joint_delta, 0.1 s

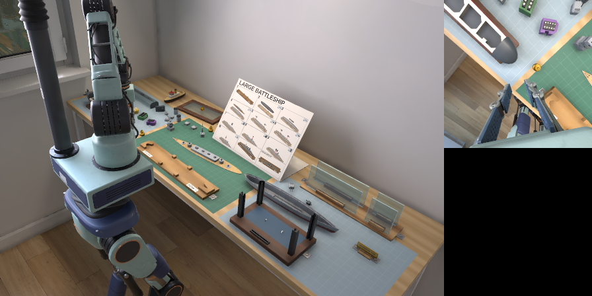R joints -64 42 -9 104 10 35 -11, 294 414 76, 0 0 -100, 87 -50 0, 36. Torso joints 407. Base. Camera -414 -934 936, 58 60 -55, 73 -68 4

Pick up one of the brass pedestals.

R515481497491493528489500 B500500500
